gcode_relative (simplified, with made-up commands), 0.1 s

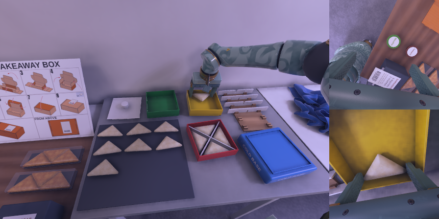R 629 -377 26, 19 -7 -98, 35 94 0, 87. L 286 429 155, -1 0 -100, 100 0 -1, 110. Base. Head -21 46. Camera 187 -28 470, 66 -25 -71, -35 -94 0

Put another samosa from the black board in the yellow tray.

T1 G91 G1 X0.2 Y-0.8 Z-0.3 A0.0 B0.0 C0.0 S83.5
